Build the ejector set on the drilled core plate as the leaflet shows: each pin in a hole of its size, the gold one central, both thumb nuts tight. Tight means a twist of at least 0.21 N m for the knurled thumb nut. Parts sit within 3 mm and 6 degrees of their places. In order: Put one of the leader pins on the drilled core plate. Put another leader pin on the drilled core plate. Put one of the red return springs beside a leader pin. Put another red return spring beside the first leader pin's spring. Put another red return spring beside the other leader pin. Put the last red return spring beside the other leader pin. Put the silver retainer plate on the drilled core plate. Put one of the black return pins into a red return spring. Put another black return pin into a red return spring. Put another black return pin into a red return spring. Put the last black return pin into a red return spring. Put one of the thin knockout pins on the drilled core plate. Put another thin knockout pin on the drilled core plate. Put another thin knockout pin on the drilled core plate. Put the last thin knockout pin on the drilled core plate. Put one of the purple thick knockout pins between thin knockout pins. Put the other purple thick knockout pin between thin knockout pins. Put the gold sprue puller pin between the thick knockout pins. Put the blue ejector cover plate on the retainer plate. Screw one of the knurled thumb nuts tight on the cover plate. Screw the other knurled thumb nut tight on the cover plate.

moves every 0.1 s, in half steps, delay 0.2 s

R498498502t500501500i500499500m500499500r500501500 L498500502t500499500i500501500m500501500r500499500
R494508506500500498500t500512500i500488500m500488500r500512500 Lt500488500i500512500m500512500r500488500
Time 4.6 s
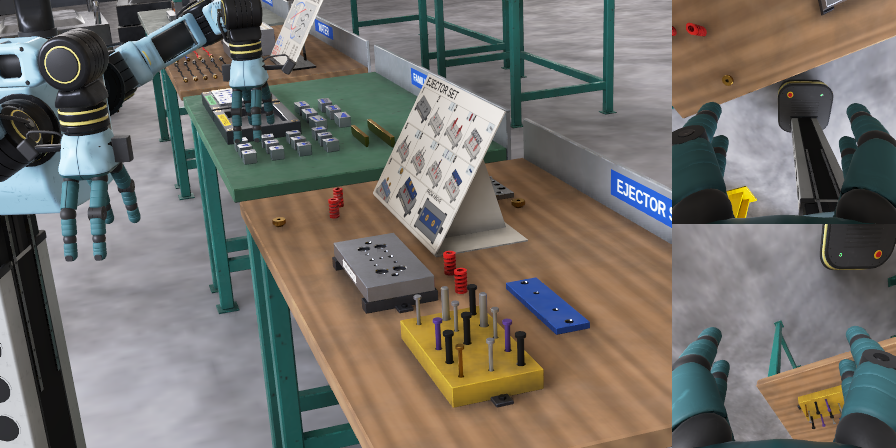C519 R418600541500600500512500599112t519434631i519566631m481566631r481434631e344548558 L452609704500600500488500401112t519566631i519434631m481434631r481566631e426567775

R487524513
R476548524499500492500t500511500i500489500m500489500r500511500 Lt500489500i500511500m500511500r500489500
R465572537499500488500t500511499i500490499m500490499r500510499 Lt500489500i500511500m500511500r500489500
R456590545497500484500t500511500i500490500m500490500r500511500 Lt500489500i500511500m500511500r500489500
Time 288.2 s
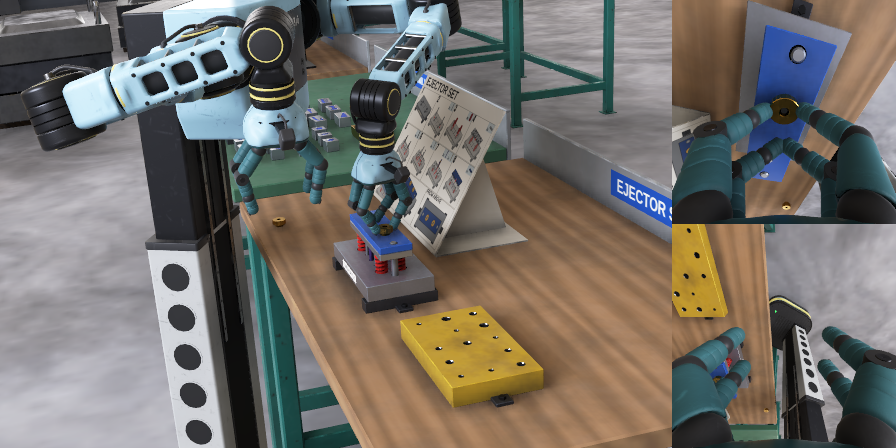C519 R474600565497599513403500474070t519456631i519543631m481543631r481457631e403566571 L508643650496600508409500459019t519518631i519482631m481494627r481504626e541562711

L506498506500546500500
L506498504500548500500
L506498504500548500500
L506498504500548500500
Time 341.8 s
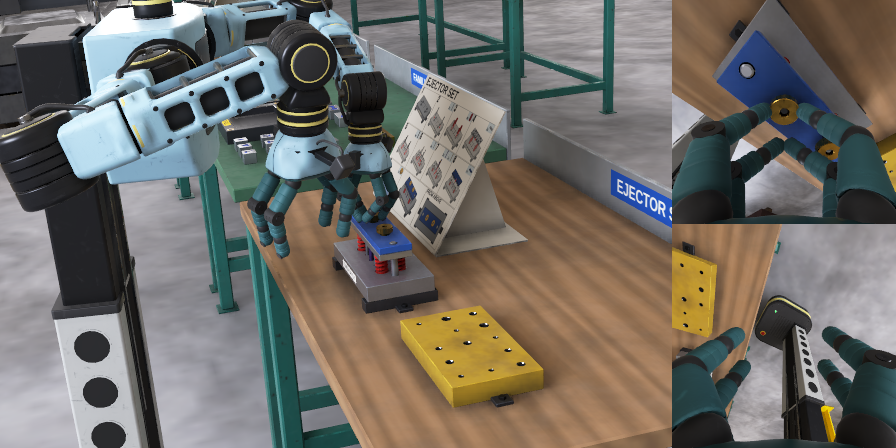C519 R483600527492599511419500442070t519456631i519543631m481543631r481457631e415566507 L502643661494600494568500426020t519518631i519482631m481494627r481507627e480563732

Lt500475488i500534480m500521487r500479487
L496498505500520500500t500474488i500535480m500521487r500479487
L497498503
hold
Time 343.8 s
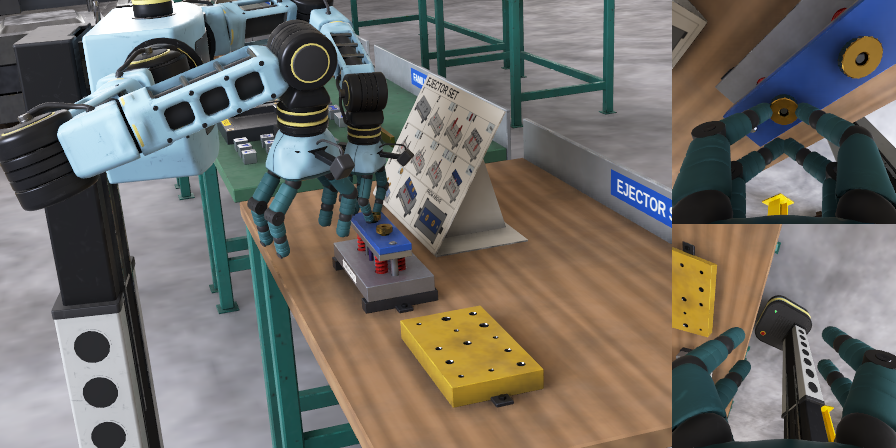C519 R483600527492599511419500442070t519456631i519543631m481543631r481457631e415566507 L502643666492600505449500414019t519517630i519482630m481495626r481505626e481561731

L502498509500548500500i501536479
L504498507500548500500
L504498507500548500500e504488495
L504498507500548500500
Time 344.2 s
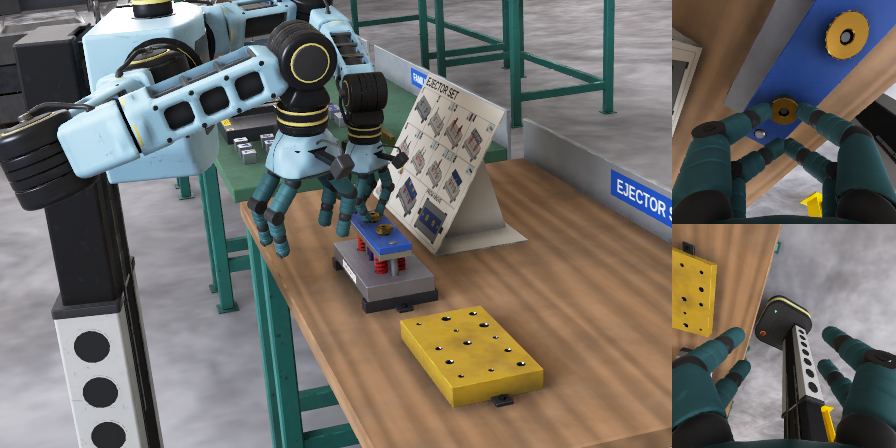C519 R483600527492599511419500442070t519456631i519543631m481543631r481457631e415566507 L502643667494600506428500431019t519517630i519482630m481495626r481505626e481561731

L504498507500548500500
L505498506499548498500
L505498506498548499500
L505498506498548499500
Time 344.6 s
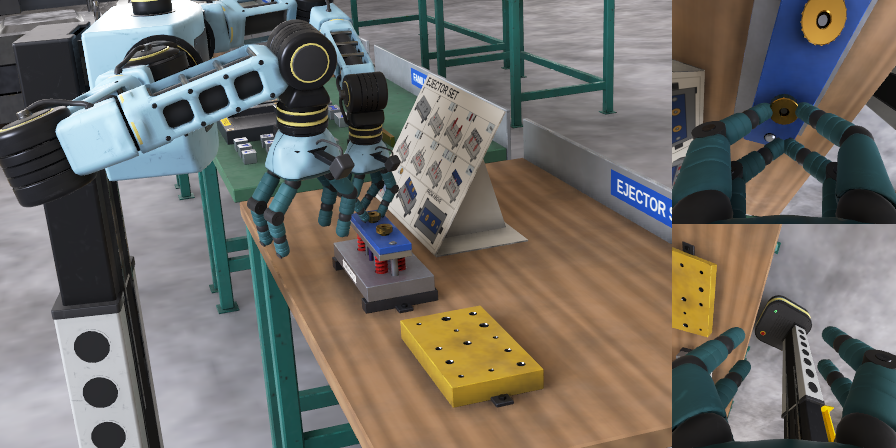C519 R483600527492599511419500442070t519456631i519543631m481543631r481457631e415565507 L503643668496600508412500453019t520517630i519482630m481495626r481505626e481560730

L505498506500546500500
L503498503500538500500i501536479
L503498503500530500500t498475488i501536479
L498500501500496500500i502536479
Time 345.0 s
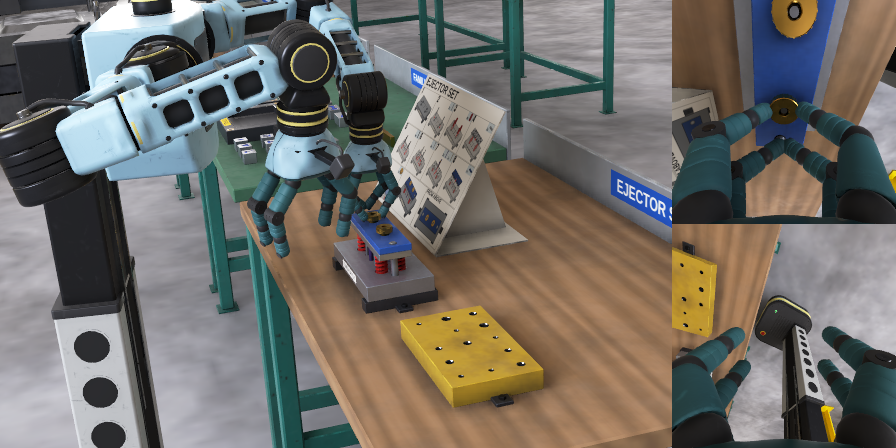C519 R483600527492599511419500442070t519456631i519543631m481543631r481457631e415565507 L504643668497600508403500475019t520517630i519482631m481495626r481505626e481559730

Li502536479
Li502536479
Li502536479
Li502536479
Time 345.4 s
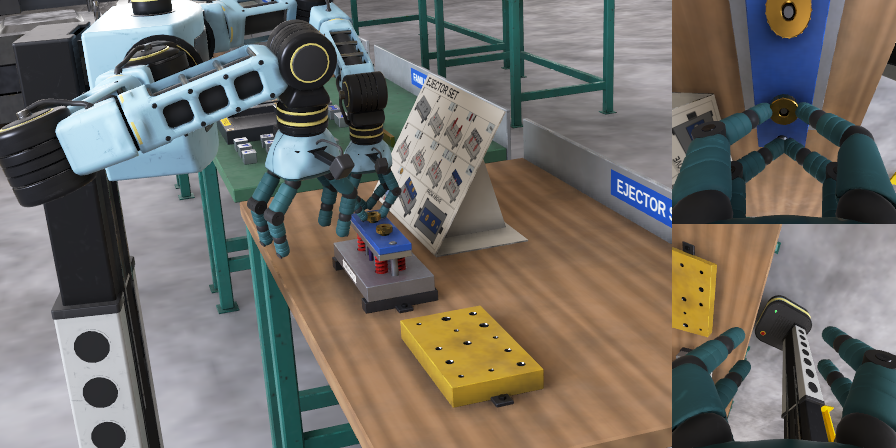C519 R483600527492599511419500442070t519456631i519543631m481543631r481457631e415565507 L504643668497600508404500471019t519517630i519482631m481495626r481505626e481560730

Li502536479
L499498504500510500500i502536479
L501498504500518500500i502536479
L501500504500524500500i502536479
L501500502500526500500i502536479
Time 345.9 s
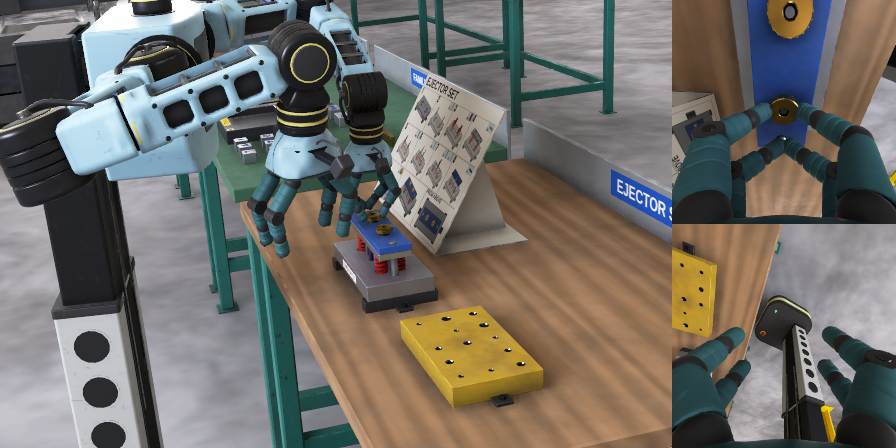C519 R483600527492599511419500442070t519456631i519543631m481543631r481457631e415565507 L504643668497600508403500474019t519517630i519482631m481495626r481505626e481560730

L501500502498526499500i502536479
L501500502498524499500i502536479
L501500502500518500500i502536479
Li502536478
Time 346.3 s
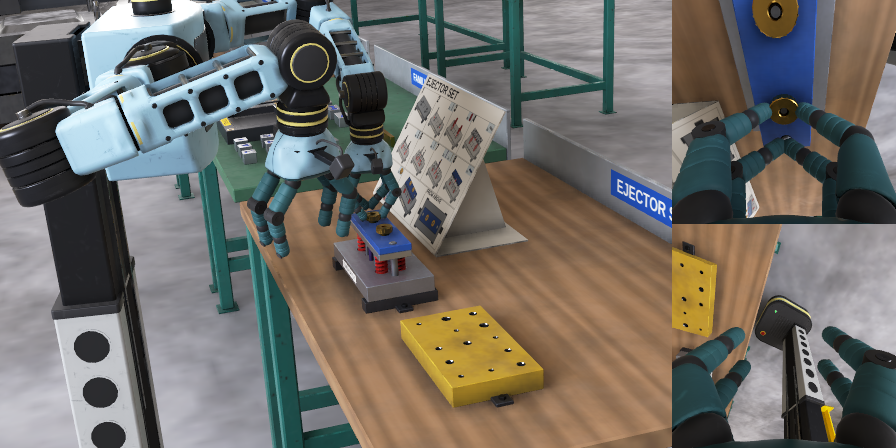C519 R483600527492599511419500442070t519456631i519543631m481543631r481457631e415565507 L505643668499600508401500488019t519518630i519482631m481495626r481505626e481559731

Li503536478
Li503536478
Li503536478
Li503536478
L498500501500504500500i503536478
L499500502500506500500i503536478
L499500502500510500500i503537478
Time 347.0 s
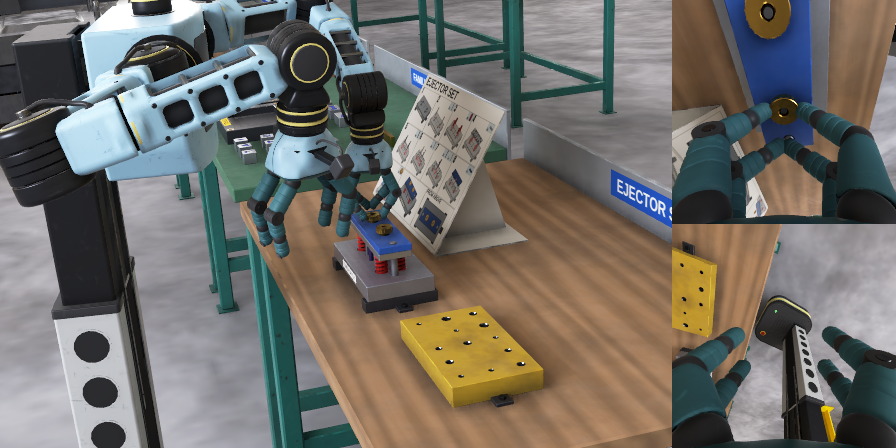C519 R483600527492599511419500442070t519456631i519543631m481543631r481457631e415565507 L505643668499600509400500490019t520518630i519482631m481495626r481505626e482559730

L499498502498512499500i503537478
Li503537478
Li503537478
L499500502500506500500t498475489i503537478
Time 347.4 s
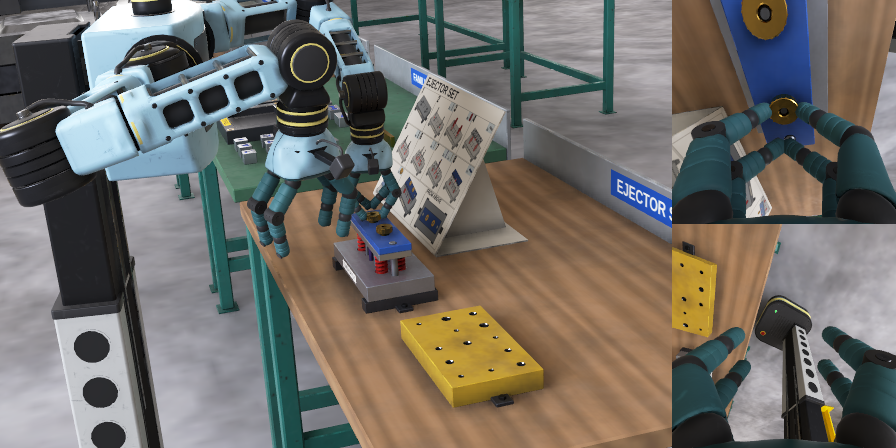C519 R483600527492599511419500442070t519456631i519543631m481543631r481457631e415565507 L505643668499600508400500494020t520518630i519482631m481495626r481505626e481559731

Li503537478
Li503537478
Li504537478
Li504537478
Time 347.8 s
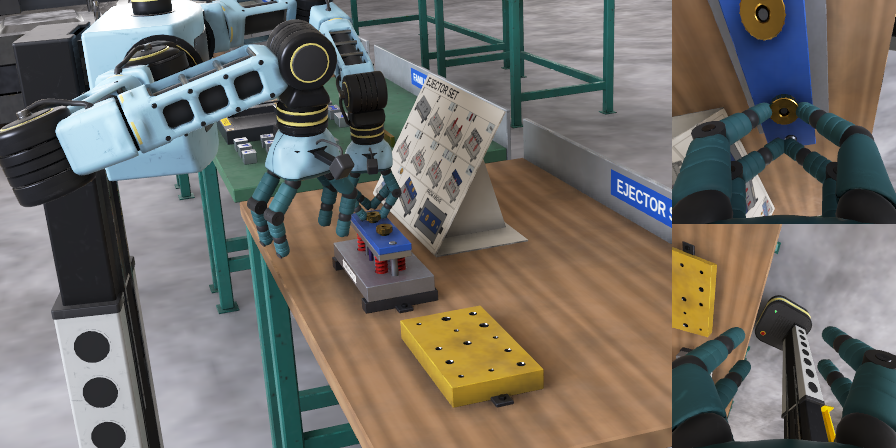C519 R483600527492599511419500442070t519456631i519543631m481543631r481457631e415565507 L505643668499600508400500495020t520518631i519482631m481495626r481505626e481559730

L499500502500510500500i504537478
L499500502500516500500i504537478
L499500502500516500500i504537478
Li504537478
L498500501500502500500i504537478
L498500501500496500500t499481492i502529485m500516491r500484491
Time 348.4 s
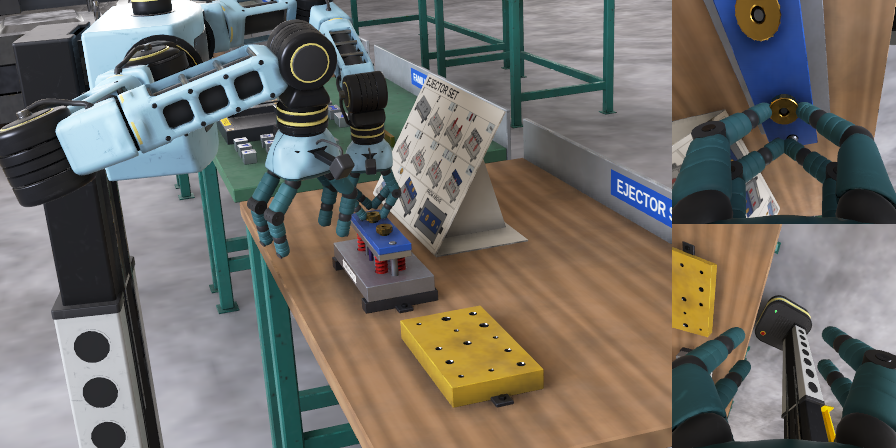C519 R483600527492599511419500442070t519456631i519543631m481543631r481457631e415565507 L506643668500600508400499501020t520518631i519482631m481495626r481505626e481559730

Lt500493498i501511496m500506497r500494497
Lt500501500i500499500m500499500r500501500
Lt500503500i500497500m500497500r500503500
L498500501t499505500i500495500m500495500r500505500
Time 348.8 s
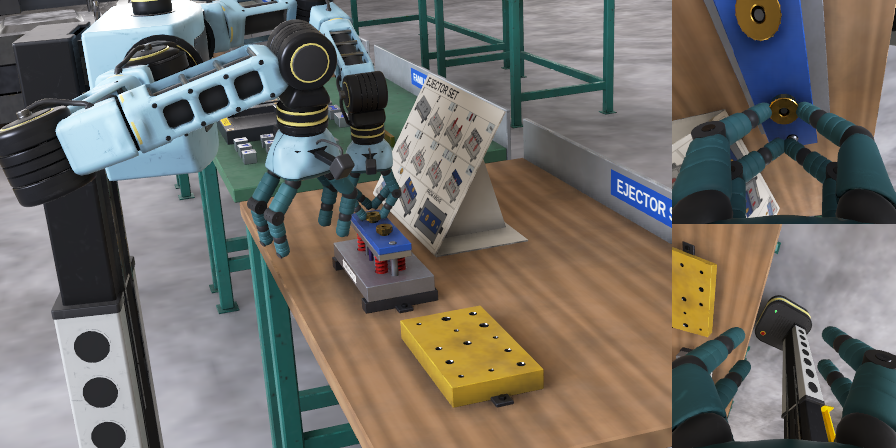C519 R483600527492599511419500442070t519456631i519543631m481543631r481457631e415565507 L505643668499600509400499499021t520518631i519481631m481495626r481506626e481559730

Lt499507500i500494500m500488503r500511503
Lm500486504r500513504
Lt499502500i500499500m500487503r500512503
Lm500492502r500508502
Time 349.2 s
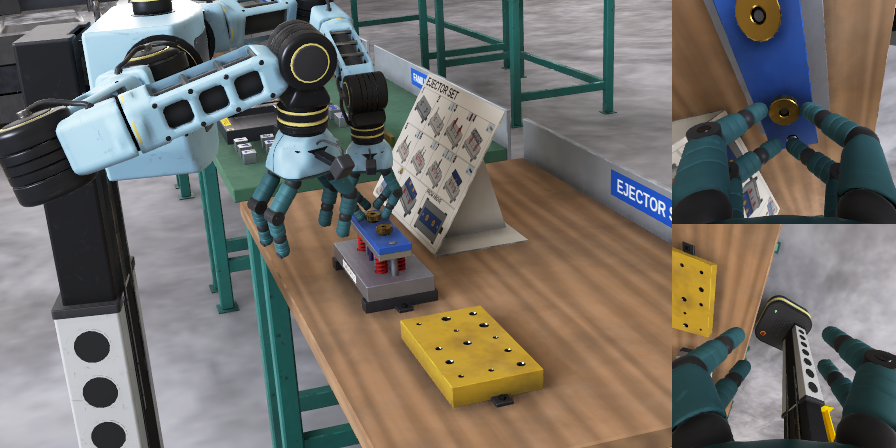C519 R484600527492599511419500442070t519456631i519543631m481543631r481457631e415565507 L505643668499600509400499499033t519525631i519475631m481487628r481514628e481559730

Lt500499500i500501500m500495501r500505501
Lt500499500r500503501
hold
hold
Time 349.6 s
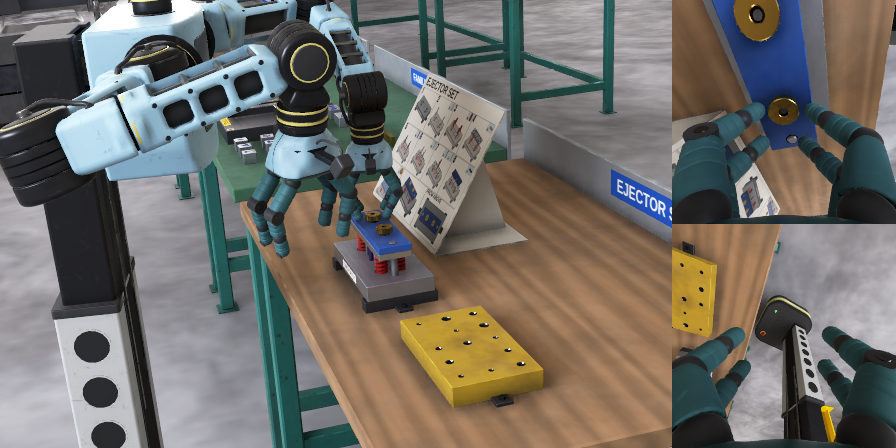C519 R483600527492599511419500442070t519456631i519543631m481543631r481457631e415565507 L505643668499600509400499499034t519525631i519475631m481476631r481524631e481559730

L498480501500494500500
L497464495500486500500
L499458477501462498500
L502464452501440498500e523486463
L503480434500418500500e532494449
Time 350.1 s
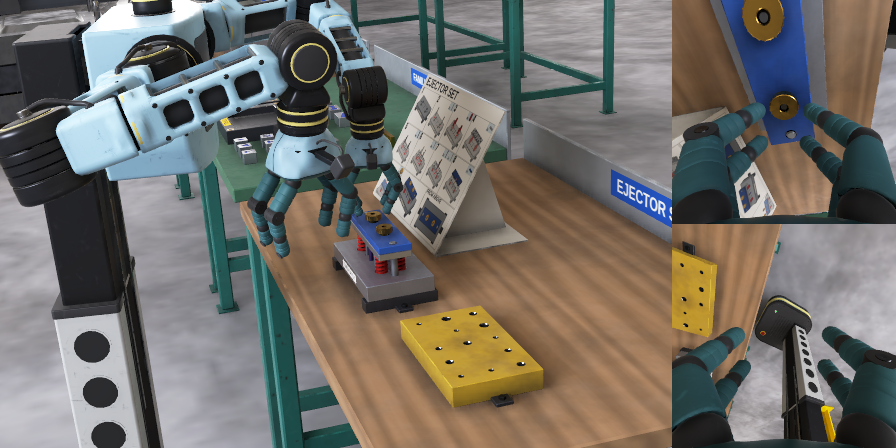C519 R483600527492599511419500442070t519456631i519543631m481543631r481457631e415565507 L505638666499600508401500488034t519525631i519475631m481476631r481524631e482558730

L506494424500410500500
L506504424498416499500
L505508433499430498500
L503506455499456498500
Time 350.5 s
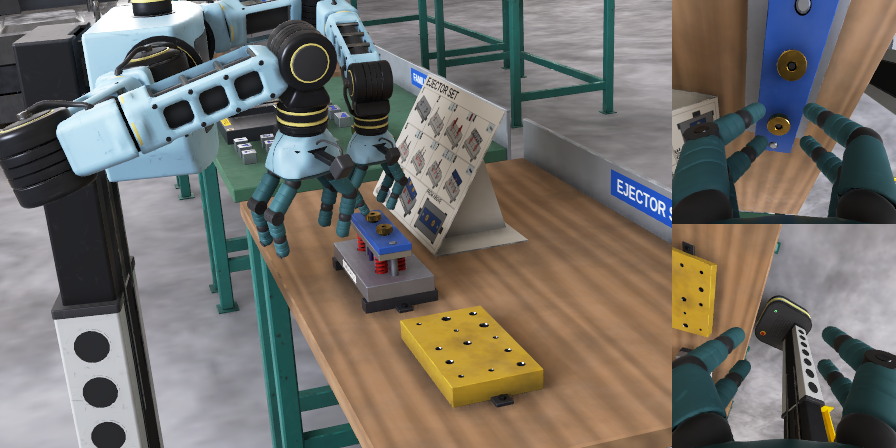C519 R484600527492599511419500442070t519456631i519543631m481543631r481457631e415566507 L506637656495600508415500448034t519525631i519475631m481476631r481524631e487558721

hold
hold
hold
L498500501
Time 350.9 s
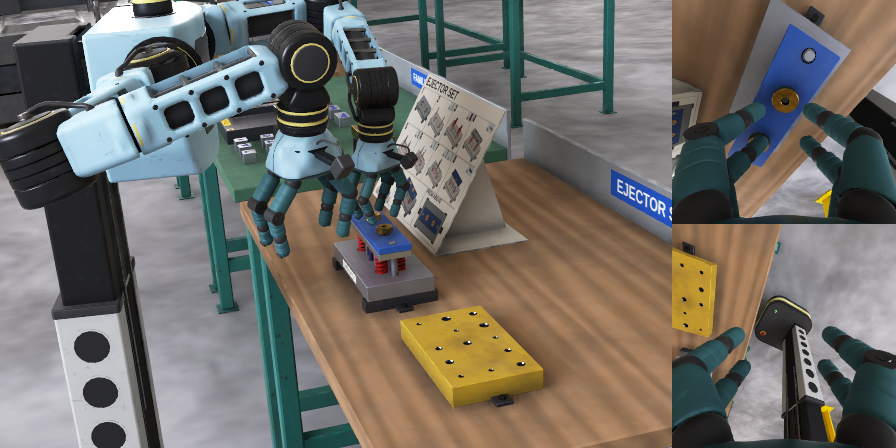C519 R483600527492599511419500442070t519456631i519543631m481543631r481457631e415566507 L507638650494600506426500432034t519525631i519475631m481476631r481524631e489559716

L498500501500500500500
L498504501
L498510501
L498516501
L498520501
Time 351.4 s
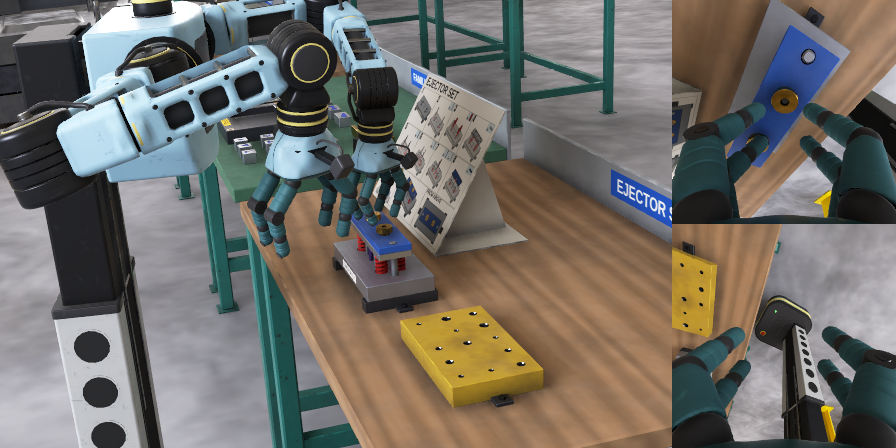C519 R483600527492599511419500442070t519456631i519543631m481543631r481457631e415566507 L507638650494600506426500432034t519525631i519475631m481476631r481524631e489559716

L497520503
L495518503
L496512501t500498500i500503500m500503500r500497500
L498508501t500494499i500509498m500508498r500491498
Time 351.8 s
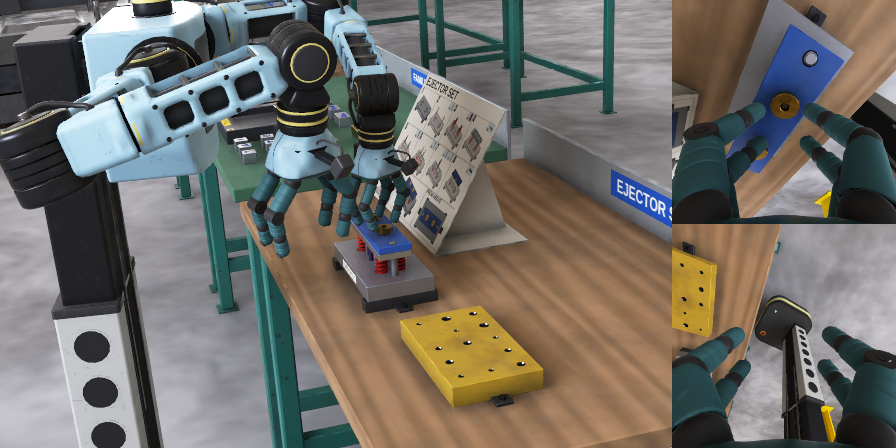C519 R483600527492599511419500442070t519456631i519543631m481543631r481457631e415566507 L507641650494600506426500432034t519525631i519475631m481476631r481524631e489561716

Lt500498500i500503500m500503500r500497500
Li500499500m500498500r500502500
L498500501t500502501i500496501m500496501
Lt500496501i500504501m500503501r500497501
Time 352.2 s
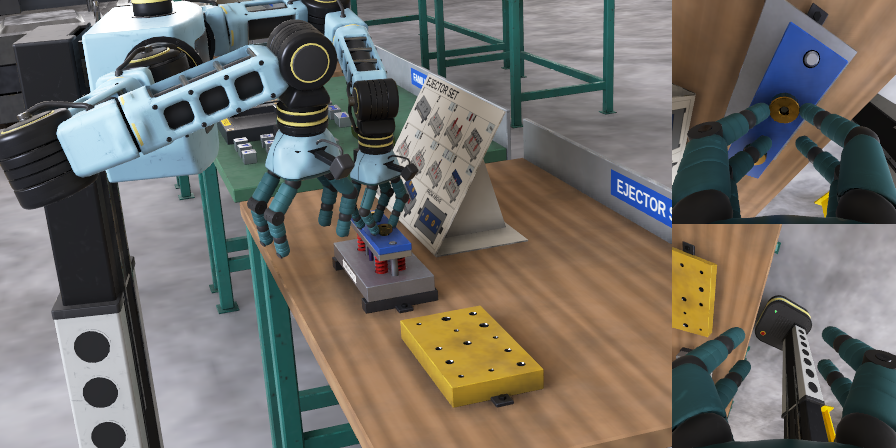C519 R483600527492599511419500442070t519456631i519543631m481543631r481457631e415566507 L507643650494600506426500432026t519522631i519480630m481480630r481520630e490562715

Lt500495500i500504500m500503500r500496500
Lt500494500i500505500m500504500r500496500
Lt500496499i500506499m500504499r500495499
Lt500489495i500518493m500516494r500484494
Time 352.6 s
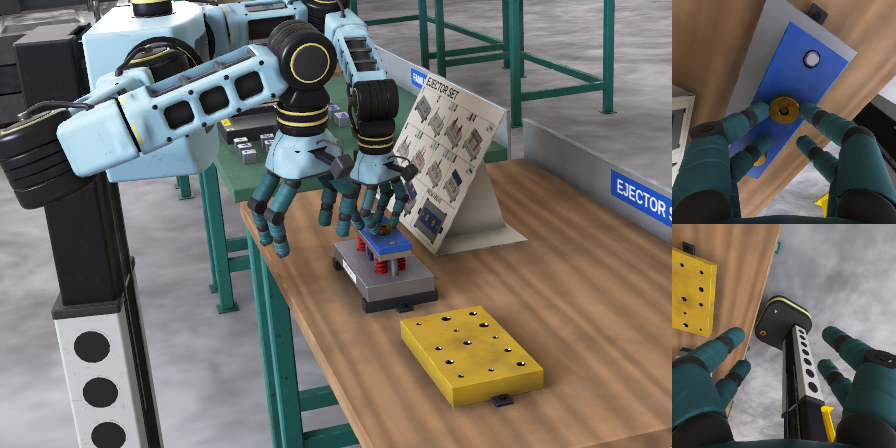C519 R483600527492599511419500442070t519456631i519543631m481543631r481457631e415566507 L507643650494600506426500432023t519520631i519480631m481480631r481519631e490562715

Lt500482492i500528487m500525488r500475488
Lt500477488i500535480m500529483r500472483
Lt500476488i500535479m500521487r500479487
Lt500475488i500537478m500521487r500479487
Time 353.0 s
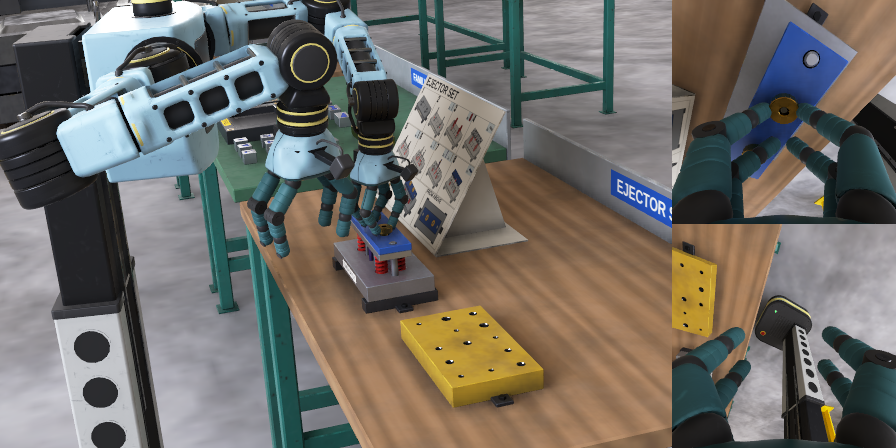C519 R483600527492599511419500442070t519456631i519543631m481543631r481457631e415566507 L507643650494600506426500432020t519518630i519482631m481494626r481505626e490562715

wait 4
L499496502
hold
hold
L501496502498512499500
L501496504498524499500
L503496505500534500500
L503496505500536500500
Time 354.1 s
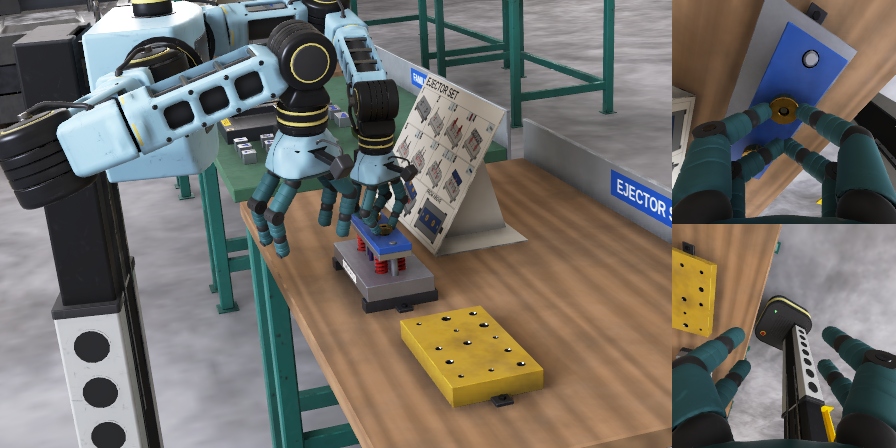C519 R483600527492599511419500442070t519456631i519543631m481543631r481457631e415566507 L507643650495600507422500438019t519517630i519482631m481495626r481505626e490562715

L503496503500534500500
L503496503498532499500
hold
L501496502498514499500
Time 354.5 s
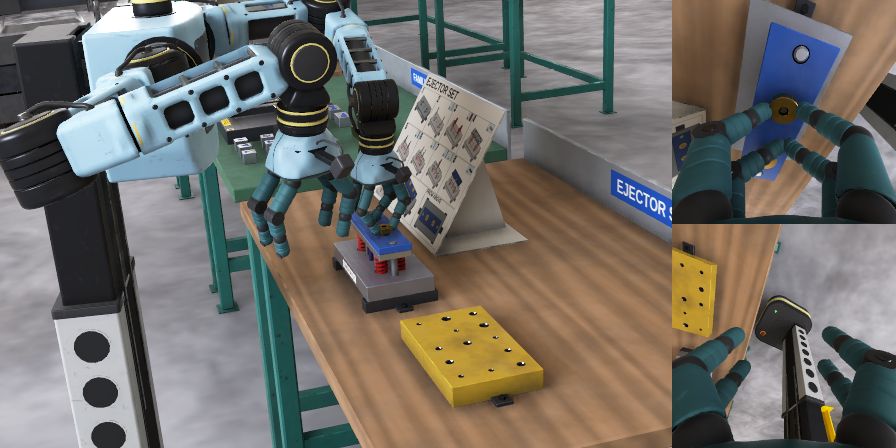C519 R483600527492599511419500442070t519456631i519543631m481543631r481457631e415566507 L508643650496600508412500453019t520517630i519482631m481495626r481505626e490561715

hold
hold
hold
L499498502500506500500
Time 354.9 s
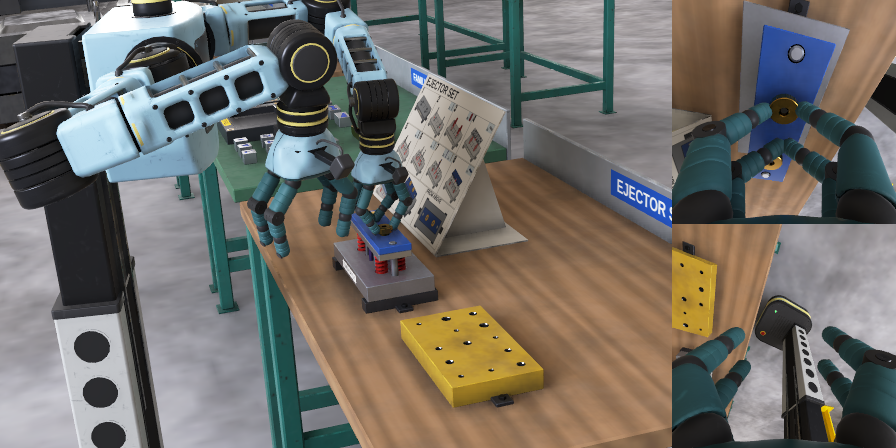C519 R483600527492599511419500442070t519456631i519543631m481543631r481457631e415566507 L508643650496600508410500456019t520518630i519482631m481495626r481505626e490561715

L499498502500512500500
L499498502500516500500
L501498502498516499500
L499498502498514499500i501537478
Li501537478
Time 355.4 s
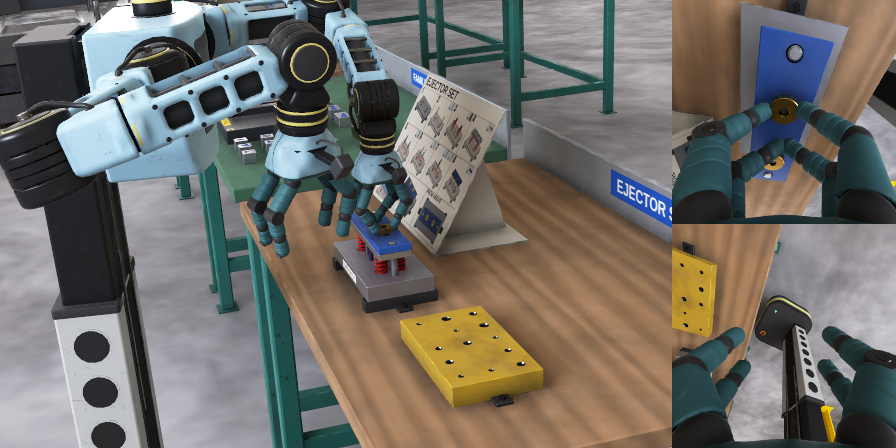C519 R483600527492599511419500442070t519456631i519543631m481543631r481457631e415566507 L508643650496600508408500460020t520518630i519482631m481495626r481505626e490561715

Li502537478
L499496502i502537478
Li502537478
Li502537478
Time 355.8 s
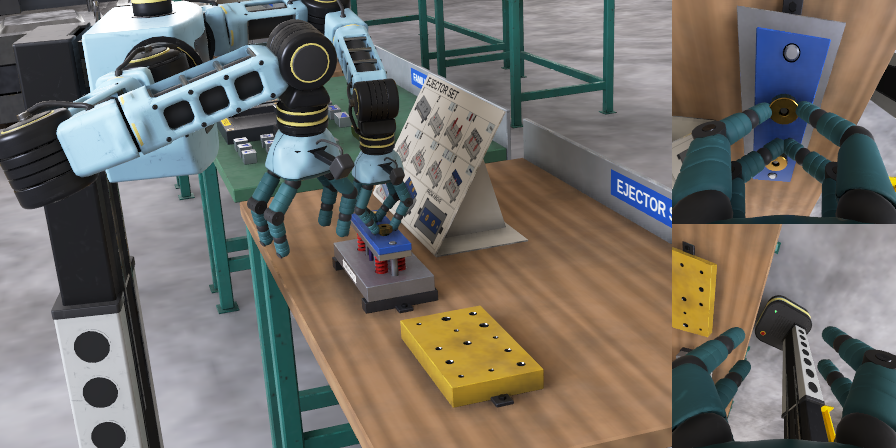C519 R483600527492599511419500442070t519456631i519543631m481543631r481457631e415566507 L508643651497600508407500464020t521518630i519482631m481495626r481505626e490561715

L499498502500506500500i502537478
L499498502500510500500i502537478
L499498502500512500500i502537478
Lt497475489i503537478
Li503538478
L498498501500498500500i503538478
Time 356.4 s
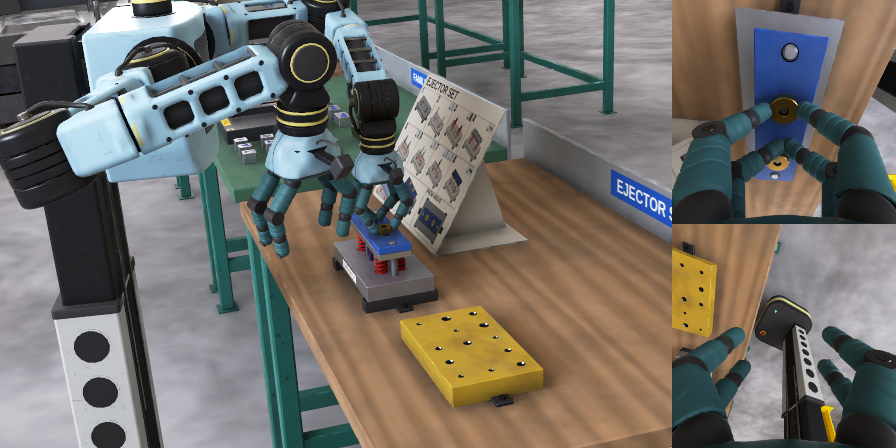C519 R483600527492599511419500442070t519456631i519543631m481543631r481457631e415566507 L508643651497600508405500467020t521518630i519482631m481495626r481505626e490561715

L498498501500496500500t499487495i502521491m500511494r500489494
Lt501500500i500500499m500501500r500501500
Lt501502500i500498500m500498500r500502500
Lt500504500i500496500m500496500r500504500
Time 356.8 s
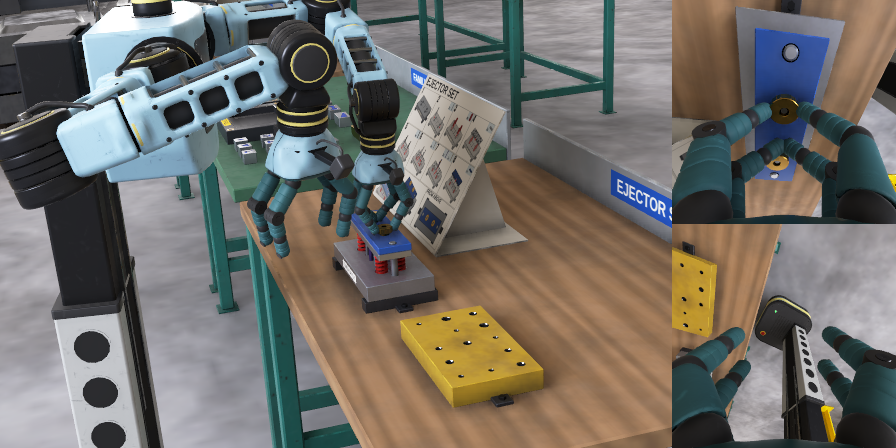C519 R483600527492599511419500442070t519456631i519543631m481543631r481457631e415566507 L508643651497600508406500465021t520519631i519481631m481494626r481506626e490561715

L497498503t499506500i500494500m500490502r500510502
Lt499506500i500494500m500487503r500513503
Lt498502500i500497500m500487504r500513504
Lm500490503r500509503
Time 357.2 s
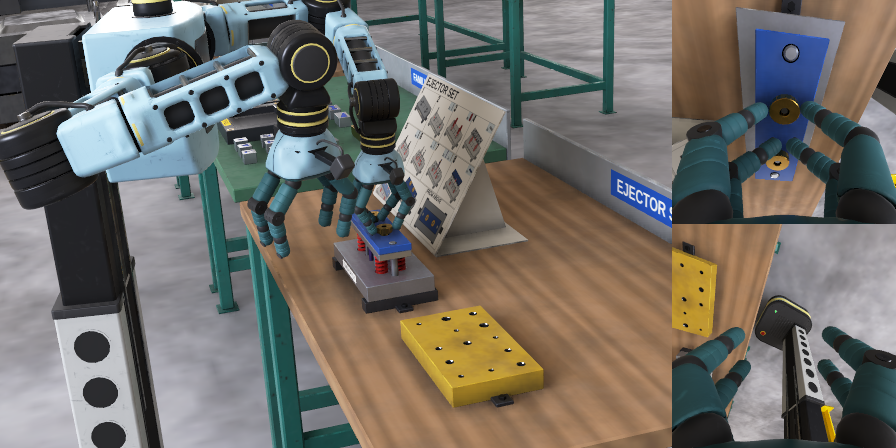C519 R483600527492599511419500442070t519456631i519543631m481543631r481457631e415566507 L508643651497600508406500466033t520525631i519475631m481486628r481514628e490561715

Li500501500r500506502
hold
Lm500498500
hold
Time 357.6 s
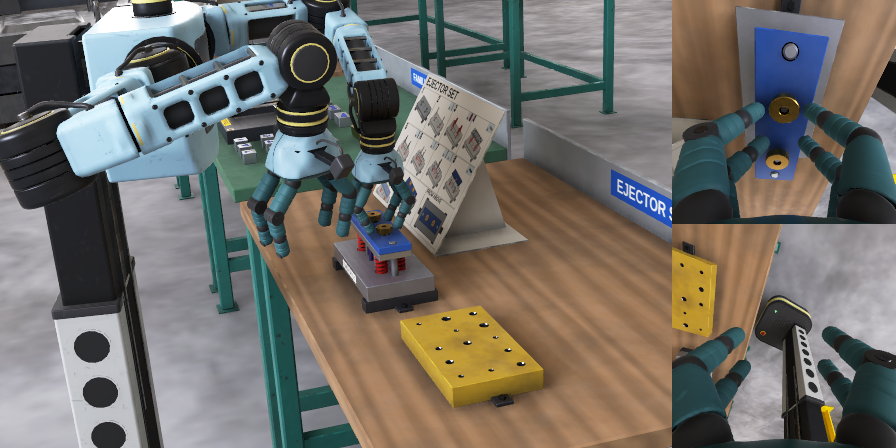C519 R483600527492599511419500442070t519456631i519543631m481543631r481457631e415566507 L508643651497600508406500466034t518525631i519475631m481476631r481524631e490561715

Lm500499500r500501500
hold
L498496501t500506500i500494500m500494500r500507500
L497476503498498499500t500513500i500487500m500486500r500514500
L492450512498494499500
L482418540500486500500
L466398571500476500500e458444573
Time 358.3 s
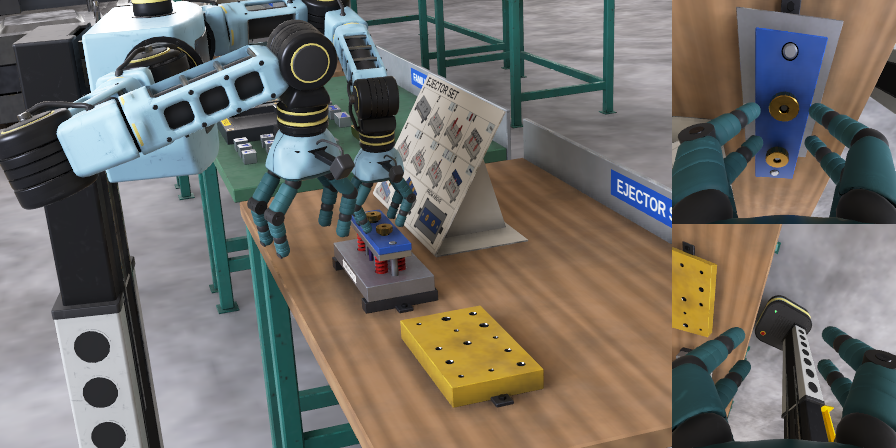C519 R484600527492599511419500442070t519456631i519543631m481543631r481457631e415566507 L508638651497600507407500464056t518537631i519464631m481464631r481536631e489560716

L454392599500468500500m500499500e436442598
L448398612500466500500e419448605
L453416603502472501500
L462438580501480502500
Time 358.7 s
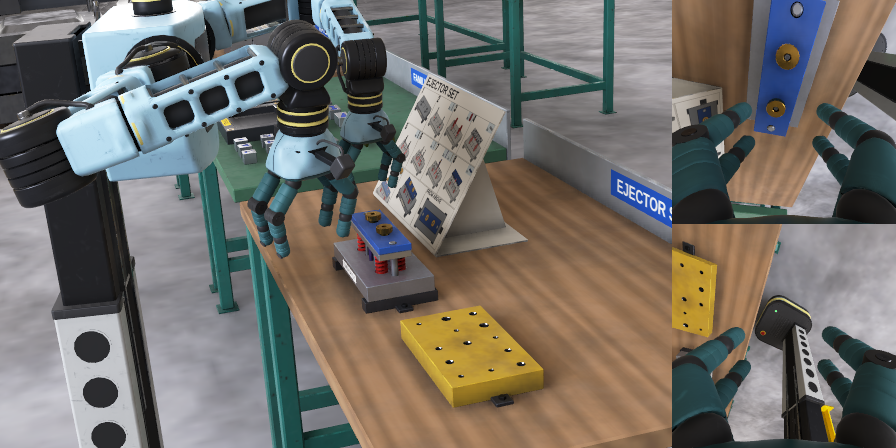C519 R483600527492599511419500442070t519456631i519543631m481543631r481457631e415565507 L502623664497600506413500452059t518538631i519462631m481462631r481538631e480551731

L475462549501488502500
hold
hold
hold
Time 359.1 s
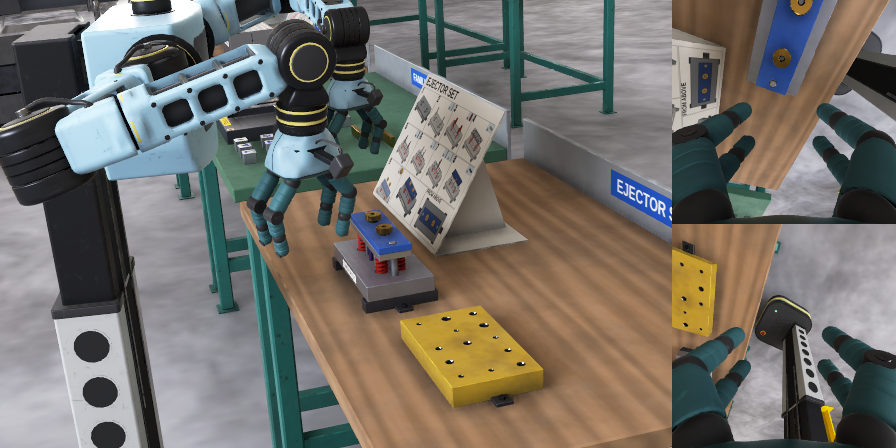C519 R483600527492599511419500442070t519456631i519543631m481543631r481457631e415565507 L497615674496600506417500444059t518538631i519462631m481462631r481538631e471548741

hold
hold
hold
hold
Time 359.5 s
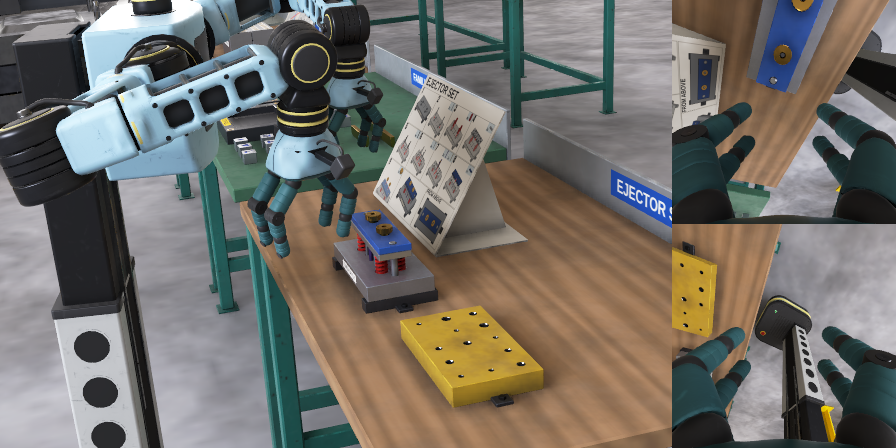C519 R483600527492599511419500442070t519456631i519543631m481543631r481457631e415565507 L497615674495600507417500444059t518538631i519462631m481462631r481538631e471548741

hold
hold
hold
hold
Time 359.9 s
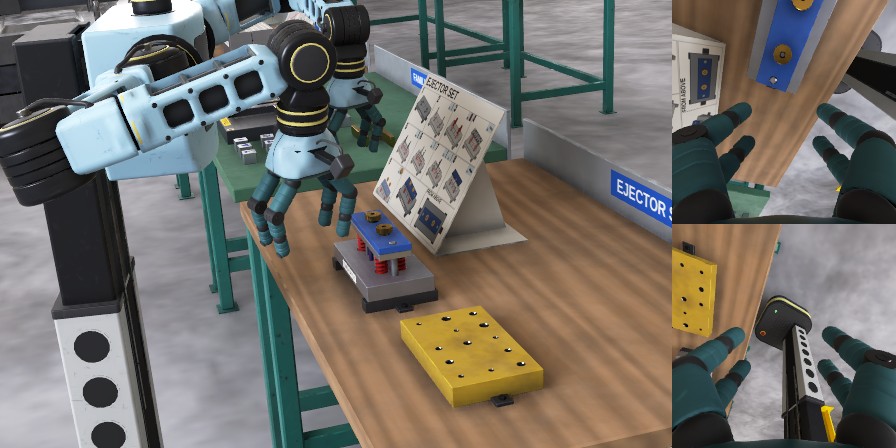C519 R483600527492599511419500442070t519456631i519543631m481543631r481457631e415565507 L497615674495600507417500444059t518538631i519462631m481462631r481538631e471548741

hold
hold
hold
hold
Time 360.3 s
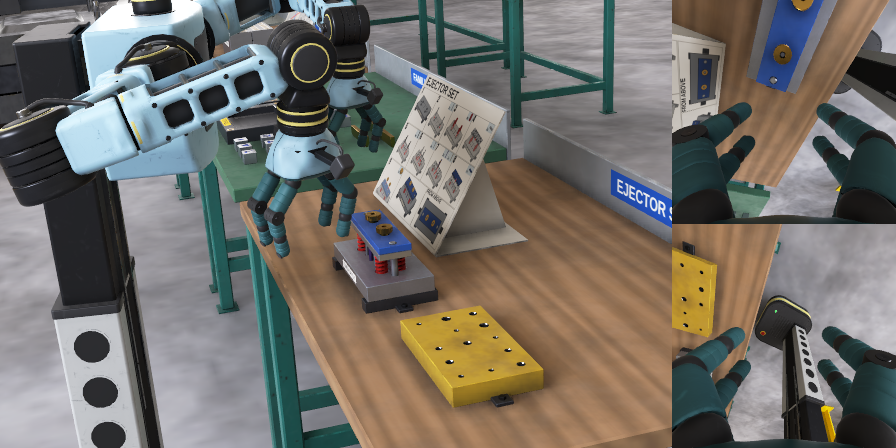C519 R483600527492599511419500442070t519456631i519543631m481543631r481457631e415565507 L497615674495600507417500444059t518538631i519462631m481462631r481538631e471548741

done
